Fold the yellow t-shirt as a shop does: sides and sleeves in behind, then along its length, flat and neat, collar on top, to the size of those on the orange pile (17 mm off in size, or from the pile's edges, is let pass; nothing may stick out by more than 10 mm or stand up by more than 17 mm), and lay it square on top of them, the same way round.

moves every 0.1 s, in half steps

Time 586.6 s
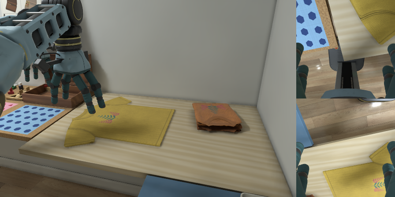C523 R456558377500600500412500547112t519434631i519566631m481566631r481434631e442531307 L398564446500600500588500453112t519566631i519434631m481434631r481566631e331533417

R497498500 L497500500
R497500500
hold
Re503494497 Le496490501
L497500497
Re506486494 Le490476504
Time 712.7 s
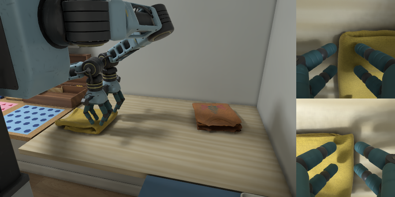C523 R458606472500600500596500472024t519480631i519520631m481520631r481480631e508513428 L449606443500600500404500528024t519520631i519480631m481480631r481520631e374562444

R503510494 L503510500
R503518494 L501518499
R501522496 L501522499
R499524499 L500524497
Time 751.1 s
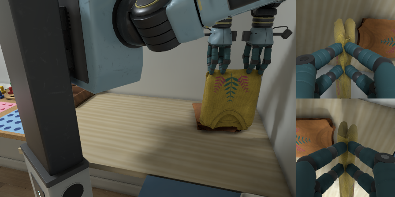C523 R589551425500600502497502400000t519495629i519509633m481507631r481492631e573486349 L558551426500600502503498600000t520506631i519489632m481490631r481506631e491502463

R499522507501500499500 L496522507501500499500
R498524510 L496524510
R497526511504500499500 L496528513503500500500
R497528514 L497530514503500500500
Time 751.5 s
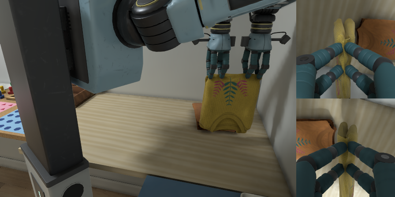C523 R589556426500600503497503400000t519495629i519509633m481507631r481492631e573488351 L558555427500600503503497600000t520506631i519489632m481490631r481506631e491504464

R497530520506500500500 L497532520506500500500
R497532525507502499500 L497532525507502499500
R498528533510502499500 L497528531508502500500
R498524538510500499500 L497524537510500499500
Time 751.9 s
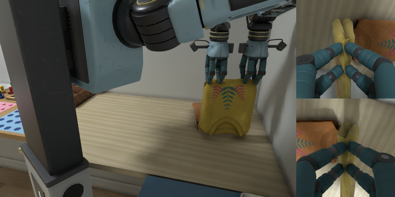C523 R589561430500600506496506400000t519495629i519509633m481507631r481492631e574490353 L558561431500600506504494600000t520506631i519490632m481490631r481506631e491506465

R498518544511500500500 L497520545510500499500
R498516547511500500500 L497516548510500499500
R498516547510500499500 L498516549510500499500
R498518547510500499500 L497516548508500500500
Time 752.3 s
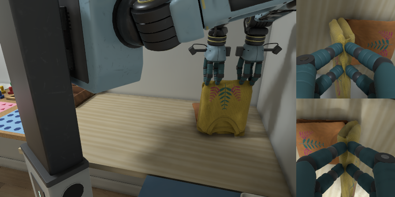C523 R589565438500599512496512401000t519495629i519509633m481507631r481492631e575491359 L559565440501599512503488599000t520506631i519490632m481490631r481506631e490507468

R498518544 L498518544508500500500
R498518541507500499500 L495520541
R497518537507500499500 L497520537506500500500
R497518534 L497518534506500500500
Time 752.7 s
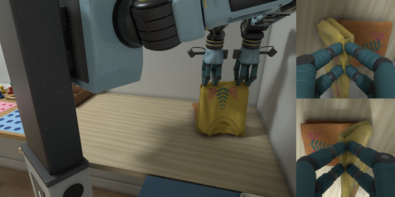C523 R589568446500599516497516401000t519495629i519509633m481507631r481492631e575493364 L559568447500599516503484599000t520506631i519490632m481490631r481506631e489508471

R498516530504500499500 L497516531
R498514527504500499500 L495514527
R497514523 L497514523501500499500
R497512520 L497512520
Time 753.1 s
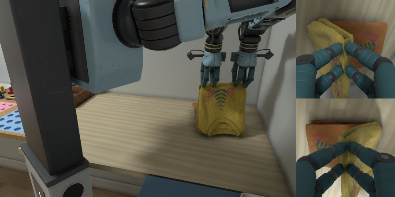C523 R590571451501598518497518402000t519495629i519509633m481507631r481492631e575495369 L559571452500598518503482598000t520506631i519490632m481490631r481506631e488509472

R497510517 L497512517
R498508516 L496510516503500500500
R497506511503500500500
hold
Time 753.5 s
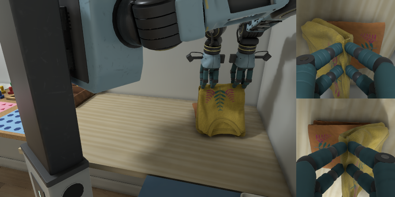C523 R590573454501598519497519402000t519495629i519509633m481507631r481492631e575496372 L559573455500598519503481598000t520506631i519490632m481490631r481506631e488510473

L496498501
hold
hold
hold
hold
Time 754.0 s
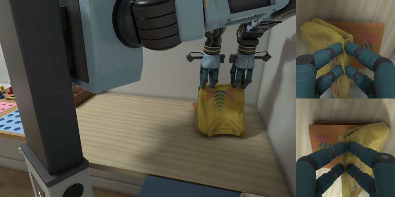C523 R590573454501598520497520402000t519495629i519509633m481507631r481492631e575496371 L559573455500598519503481598000t520506631i519490632m481490631r481506631e488510473

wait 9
R497500506 L497502506
R497502511 L497504514
R497506520 L497506520503500500500
R497508523503500500500 L496508524
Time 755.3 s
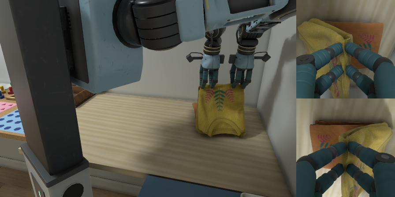C523 R590574456501598520497520402000t519495629i519509633m481507631r481492631e575497373 L559574457500598519503481598000t520506631i519490632m481490631r481506631e488510474

R498510527 L497510525504502499500
R498512527504500499500 L497512528
R498514533504500499500 L497516531504500499500
R498516535506500497500 L497518537506500500500
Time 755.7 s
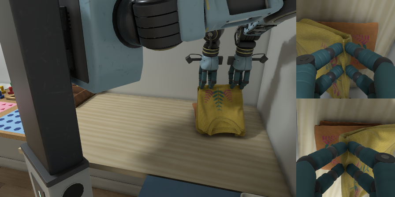C523 R590576461501598521497521402000t519495629i519509633m481507631r481492631e574499377 L559576462501598521504479598000t520506631i519490632m481490631r481506631e487511475

R498520541507500499500 L497522540506500500500
R497524542 L497524542506500500500
R498528544506500500500 L497528545506500500500
R498530544507500499500m500460467 L497530545506500500500
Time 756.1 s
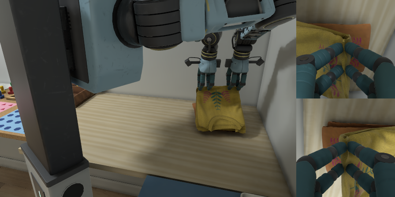C523 R590580467501597524497524403000t519495629i519509633m481507631r481492631e572502384 L560580468501597524503476597000t520506631i519490632m481490631r481506631e486513476

R498534544507500499500 L497532545507500499500
R498534544507500499500 L498534544507500499500
R498536541507500499500 L497536542
R497534540507500499500 L497536540506500500500
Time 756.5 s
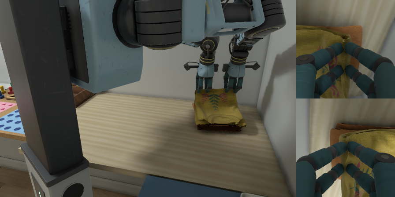C523 R591587476501596528497528404000t519495629i519509633m481507631r481492631e570508391 L560587477501596528503472596000t520506631i519490632m481490631r481506631e486516476

R498534535 L497534537
R498530533504500499500 L498530533506500500500
R498528527504500499500 L497528528504502499500
R497524525504502499500 L496524524504500499500
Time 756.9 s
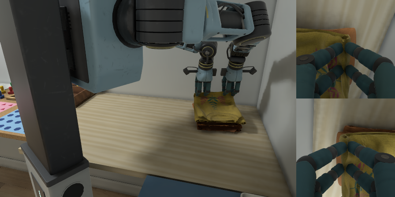C523 R591593482501595530497530405000t519495629i519509633m481507631r481492631e566514397 L560593483500595530503470595000t520506631i519490632m481490631r481506631e486520475

R497522520504502499500 L496522521504500499500
R496518518504500499500 L496520518504500499500
R497516514504500499500 L496516516
R498514513 L496514513
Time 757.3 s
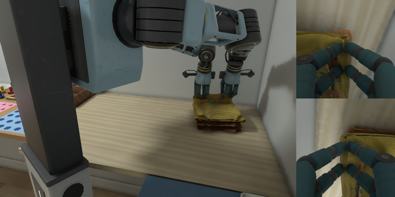C523 R591596485501595532497532405000t519495629i519509633m481507631r481492631e563518401 L560597486501595532503468595000t520506631i519490632m481490631r481506631e486522474

R499510507
L496504504
hold
hold
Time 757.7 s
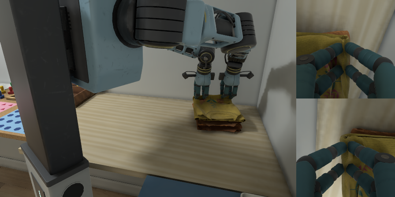C523 R591598487501595533497533405000t519495629i519509633m481507631r481492631e561520402 L560598488501595532503468595000t520506631i519490632m481490631r481506631e486523473

hold
hold
hold
R497496497
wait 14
R496498496 L496498496
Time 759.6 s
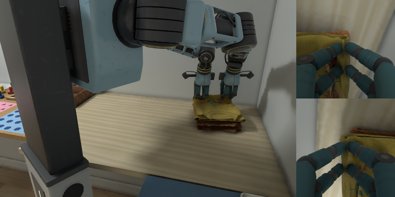C523 R591598487501595533497533406000t519495629i519509633m481507631r481492631e561520402 L560598488501595532503468595000t520506631i519490632m481490631r481506631e486523473

R496498493
R496500490 L496500493
R496500490 L496500490
R496500487 L496502487501500501500
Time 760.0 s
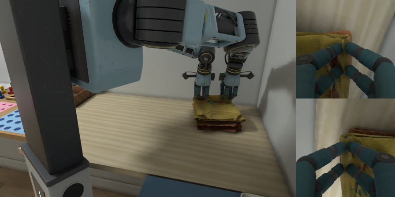C523 R591598485501595533497533406000t519495629i519509633m481507631r481492631e563519401 L560598486501595532503468595000t520506631i519490632m481490631r481506631e486523473

R496500487 L496502487
R497502486 L494502489
R497502489 L496502490
R496502490 L494502491
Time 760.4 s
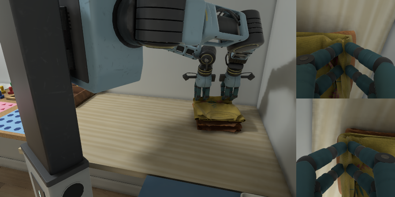C523 R591599484501594533497533406000t519495629i519509633m481507631r481492631e564518399 L560599484501595532503468595000t520506631i519490632m481490631r481506631e487523472

R497502491 L496502493
R497500494
hold
hold
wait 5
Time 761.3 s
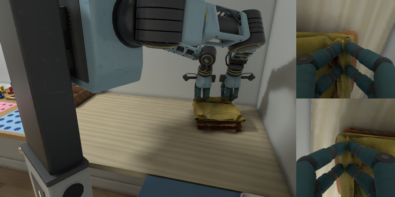C523 R591599483501595533497533406000t519495629i519509633m481507631r481492631e565518398 L560599484501595532503468595000t520506631i519490632m481490631r481506631e487523472

R497490491 L496490493
R496480484497500500500 L494480486499500499500
R496472479 L495472480496500499500
R497470475496500499500 L495470477
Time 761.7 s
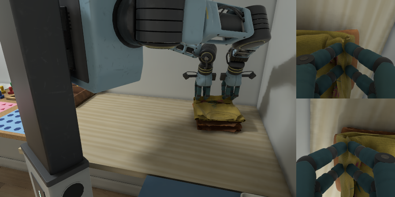C523 R591596481501595532497532405000t519495629i519509633m481507631r481492631e566516396 L560596482501595531503469595000t520506631i519490632m481490631r481506631e486522473

R496466473494500500500 L496466473494500500500
R496462470 L496462470494500500500
R496456467494500500500e513464479 L496458467493500501500e500490503
R498452463494500500500e514460475 L496452465493500501500e500478503
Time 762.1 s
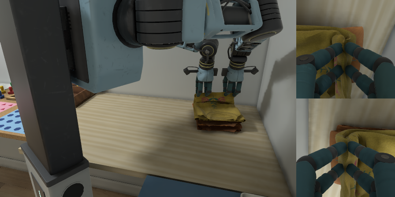C523 R591590475502596529497529404000t519495629i519509633m481507631r481492631e569510391 L560590476501596528503472596000t520506631i519490632m481490631r481506631e486519475

R498446458493500501500 L495448460493500501500
R495442455491500503500 L495444458493500501500
R496438450490500501500 L495438452492500500500
R496434448490500501500 L495434446492500500500
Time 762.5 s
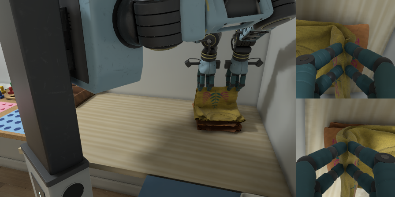C523 R590581469501597525497525403000t519495629i519509633m481507631r481492631e572502384 L560581470500597524503476597000t520506631i519490632m481490631r481506631e486514476

R496430445492500500500 L495430446492500500500
R495426443490500501500 L495428443492500500500
R495428441489500500500 L495428441490500501500
R495430438489500500500 L495430438490500501500
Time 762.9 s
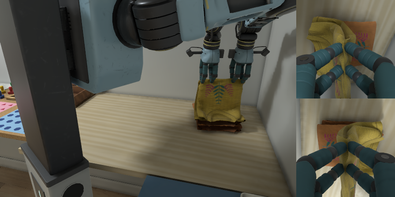C523 R590568457501598519496519402000t519495629i519509633m481507631r481492631e574495375 L559568459500598519503481598000t520506631i519490632m481490631r481506631e487508475

R495434435489500500500 L495434438490500501500
R495436435490500501500 L494438436489500500500
R495442435489500503500 L494444436489502500500
R495448438489500503500 L494452439490500498500
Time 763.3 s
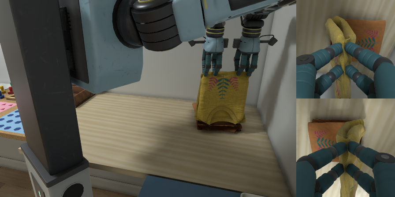C523 R590559448501599515496515401000t519495629i519509633m481507631r481492631e574490365 L559559449500599513503487599000t520506631i519490632m481490631r481506631e488504472

R495462441489498500500 L495464441492500500500
R495476443489498500500e498486466 L495478443492500500500
R496490448 L495490446492500500500
R496498450493500501500 L495498452492500500500
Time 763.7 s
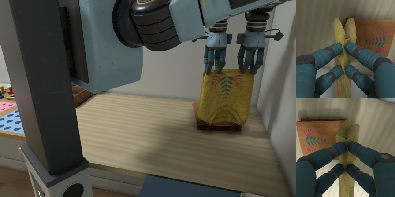C523 R589554436501600509497509400000t519495629i519509633m481507631r481492631e574487358 L559554438500600508503492600000t520506631i519490632m481490631r481506631e490502468

R496504456493500501500 L495504458
R496506459493500501500 L495508460494500500500
R496510465494500500500 L496510465494500500500
R496510467494500500500 L496510467
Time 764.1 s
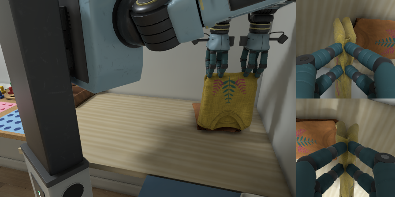C523 R589555429500600505497505400000t519495629i519509633m481507631r481492631e574488353 L558555431500600505503495600000t520506631i519490632m481490631r481506631e491503465

R496508479 L496508479
hold
L494500497
hold
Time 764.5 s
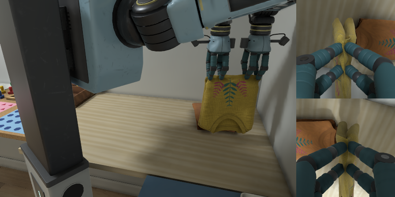C523 R589556427500600504497504400000t519495629i519509633m481507631r481492631e574489351 L558556429500600504503496600000t520506631i519490632m481490631r481506631e491504464

hold
hold
hold
R496504501 L497506503
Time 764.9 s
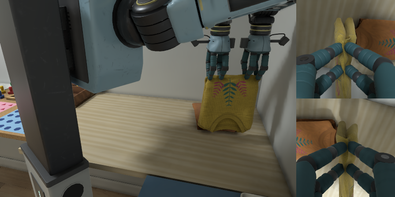C523 R589556427500600504497504400000t519495629i519509633m481507631r481492631e574489351 L558556428500600504503496600000t520506631i519490632m481490631r481506631e491504464

R497512506501500499500 L497512506
R497518508503500500500 L496518510503502500500
R498520510 L497520511
R497518511504500499500 L496520513504500499500
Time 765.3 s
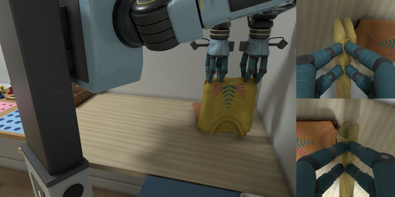C523 R589560429500600505497505400000t519495629i519509633m481507631r481492631e574490352 L558560430500600505504495600000t520506631i519490632m481490631r481506631e491505465

R498516513504500499500 L497518514504500499500
R497514517507500499500 L496514518506500500500
R498512521 L496512521506500500500
R497512528507500499500 L497512528506500500500
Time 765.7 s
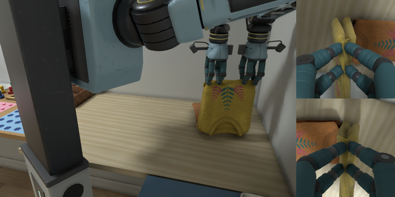C523 R589562432500600508497508400000t519495629i519509633m481507631r481492631e574491353 L558562433500600508504492600000t520506631i519490632m481490631r481506631e491506465

R498512533507500499500 L498512533507500499500
R498512538508500500500 L498512538508500500500
R498512541508500500500 L497512540508500500500
R497514542508500500500 L497514542508500500500
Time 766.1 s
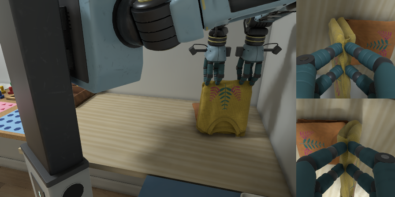C523 R589565439500599513497513401000t519495629i519509633m481507631r481492631e575492358 L559565440500599513503487599000t520506631i519490632m481490631r481506631e490506467

R498516544507500499500 L497518545507500499500
R497522545507500499500 L497522545507500499500
R498524547507500499500e500510545 L497524548
R498528547e498512547 L497528548506500500500
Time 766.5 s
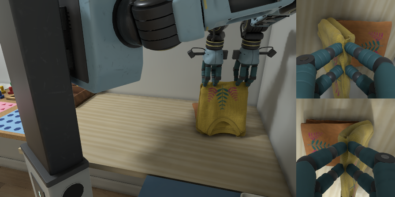C523 R589568446500599516497516401000t519495629i519509633m481507631r481491631e575493364 L559568447500599516503484599000t520506631i519490632m481490631r481506631e489508470

R500528548506500500500e497512548 L498528549506500500500
R498530549507500499500 L498530549506500500500
R498528552507502499500 L498530552506500500500
R498528552507502499500 L495528552507500499500
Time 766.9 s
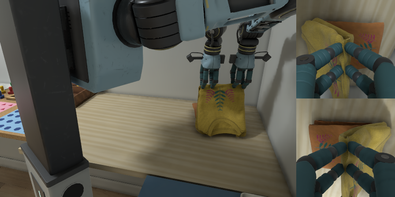C523 R590574454500598519497519402000t519495629i519509633m481507631r481491631e575496372 L559574456500598519503481598000t520506631i519490632m481490631r481506631e488510473

R498526552507500499500 L497526554507500499500
R498526552507500499500 L497526554507500499500
R498528549507500499500 L498528549506500500500
R498530547507500499500 L498530547507502499500
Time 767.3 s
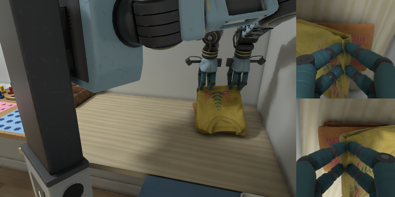C523 R590579465500597523497523403000t519495629i519509633m481507631r481491631e573500380 L560579466500597523503477597000t520506631i519490632m481490631r481506631e487512475

R498530544507500499500 L497532545507502499500
R498530544507500499500 L497530542507500499500
R497532540507500499500 L497532540506500500500
R497530537507500499500 L497530537506500500500
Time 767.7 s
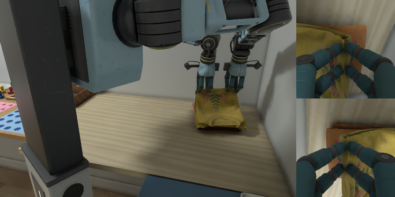C523 R590585472501596526497526404000t519495629i519509633m481507631r481491631e571505387 L560585473501596526503474596000t520506631i519490632m481490631r481506631e486515476

R498530533507500499500 L497530534506500500500
R498528530 L495528530506500500500
R498528527504500499500 L495526527
R497524523504500499500 L498524524504500499500
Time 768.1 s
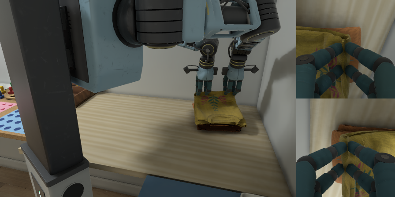C523 R591590478501596529497529404000t519495629i519509633m481507631r481491631e569510392 L560590479500596529504471596000t520506631i519490632m481490631r481506631e486517475

R497522520504500499500 L497522523504500499500
R497520517504500499500 L496522518
R497520517504500499500 L496520516504500499500
R498518516504502499500 L497518514
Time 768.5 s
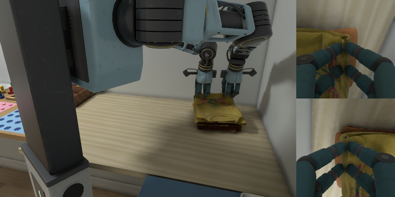C523 R591594481501595531497531405000t519495629i519509633m481507631r481491631e567514396 L560594482501595531503469595000t520506631i519490632m481490631r481506631e486520474

R497518514 L497518514
R497516511504500499500 L496516513503500500500
R496514510 L496514513
R497508506 L496510507
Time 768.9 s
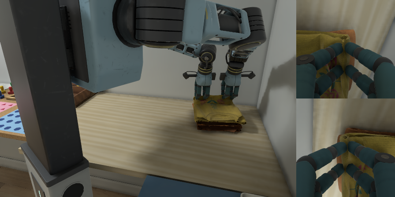C523 R591597483501595533497533406000t519495629i519509633m481507631r481491631e565517398 L560597485501595532503468595000t520506631i519490632m481490631r481506631e487522473

L496504504
R497500500
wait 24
R497498500
R497500500t500527482i500456462r500541466 L496500501i500544464m500541468r500459465
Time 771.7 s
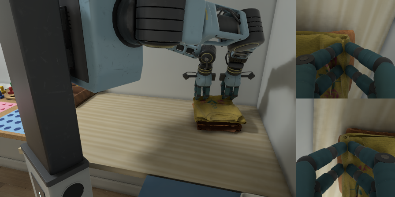C523 R591598484501594533497533406000t519495629i519509633m481507631r481491631e564518399 L560598485501595532503468595000t520506631i519490632m481490631r481506631e487522472

Rt500518489i500465475m500470479r500532478 L496502501t499479486i500535476m500532479r500469477
R497502503500500500500t500501498i500489492m500492494r500510493 L496502501t499497496i500512492m500511494r500492493
Rt500488501i500508498m500510500r500492499 L496500501t499511500i500494499m500493500r500511500
Rt499486502i500511499m500513501r500489500 L496500504t499513500i500490499m500490500r500513500
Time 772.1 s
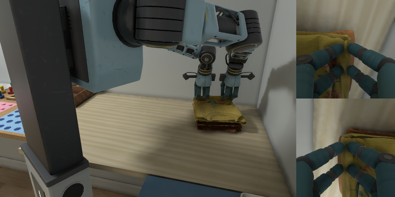C523 R591598484501594533497533406006t519488630i519511630m481511630r481488630e563518399 L560598485501595532503468595008t519512631i519489630m481488630r481511631e487523472

R496496501t499486502i500513500m500513501r500488500 L496498504t499513501i500488501m500489501r500513501
R497496503t500495501i500507501m500507501r500494501 L496496504t499506500i500493500r500507500
R496494504i500502500m500502500 L496494504t500501500i500498500m500498500r500502500
R496494504m500499500r500501500 L496494504t500498500r500499500
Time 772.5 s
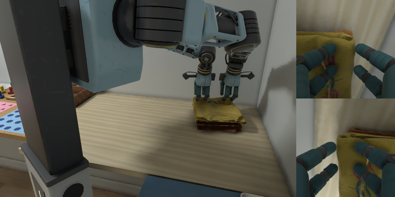C523 R591598485501594533497533406024t519480631i519520631m481520631r481480631e563519400 L560598486501595532503468595025t518521631i519480631m481480631r481520631e487523472

R496494504t500501500i500499500r500501500 L496494504i500501500m500501500
R497492503 L496494504
R497492503 L496494504
L496494504
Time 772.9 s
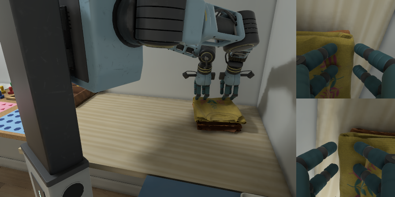C523 R591597486501594533497533406022t519481631i519519631m481519631r481481631e562519401 L561597487501595532503468595022t518519631i519481631m481481631r481519631e486522473

R497494500
L496496501
hold
hold
R496492499 L496492499
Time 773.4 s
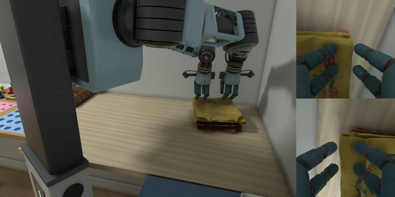C523 R591597486501594533497533406022t519481631i519519631m481519631r481481631e562519401 L561597487501595532503468595022t518519631i519481631m481481631r481519631e486522473

R496486499 L496486499
R496480499 L496480499
R496478496 L496478499
R494476494 L496474496
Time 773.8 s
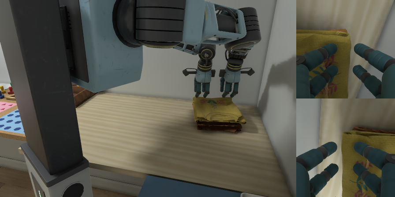C523 R591594486501594533497533406022t519481631i519519631m481519631r481481631e563517401 L560594487501595532503468595022t518519631i519481631m481481631r481519631e486520474

R497474491 L496474493
R497470486497500500500 L496470487
R497470477496500501500 L496470479497500500500
R495472469494500500500 L496472470494500500500
